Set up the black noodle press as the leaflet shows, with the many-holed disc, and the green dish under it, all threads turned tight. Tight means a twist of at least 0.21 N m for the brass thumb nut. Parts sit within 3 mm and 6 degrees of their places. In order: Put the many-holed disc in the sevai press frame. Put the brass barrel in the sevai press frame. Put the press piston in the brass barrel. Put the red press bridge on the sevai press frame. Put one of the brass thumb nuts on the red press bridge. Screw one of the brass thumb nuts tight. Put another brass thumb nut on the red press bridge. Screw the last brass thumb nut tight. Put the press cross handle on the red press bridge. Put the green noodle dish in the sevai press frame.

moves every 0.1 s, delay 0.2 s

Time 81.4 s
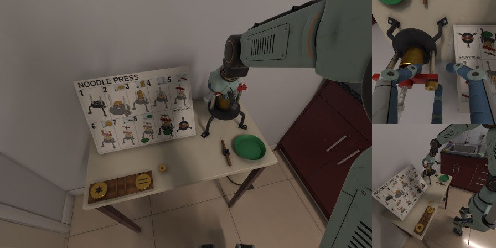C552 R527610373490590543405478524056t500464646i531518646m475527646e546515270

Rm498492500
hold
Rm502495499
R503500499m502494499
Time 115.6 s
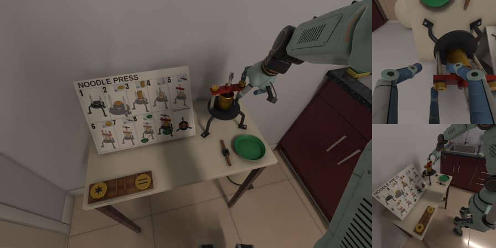C552 R558610379490590542405478523060t500464647i531518647m463521648e554518274

R493499487m506499499
R488500490m506500499
R484501496m505502500
R483501502m505506501
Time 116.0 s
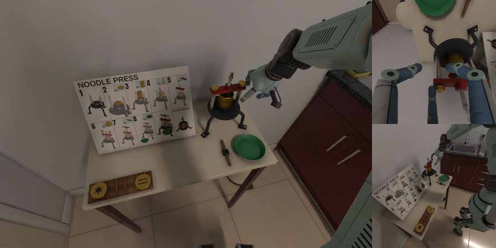C552 R558609373490590543405478524057t500464647i531518647m465514646e554515269

R485501507m502508501
R489502513m498509502
R494502516m495508502
R501502517m492506502
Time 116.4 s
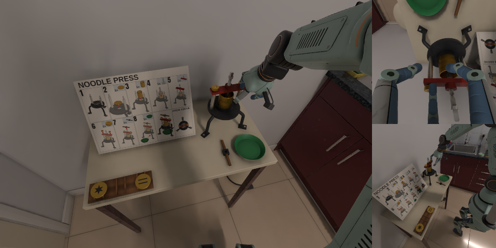C552 R552609373490590543405478524051t500464647i531518647m475514645e552515269

R507502514m493503501
R510501511t500506500i495497500m501496501
R506498509496500499500t500510500m498496500
R501495508491499497500t500505500i495497500
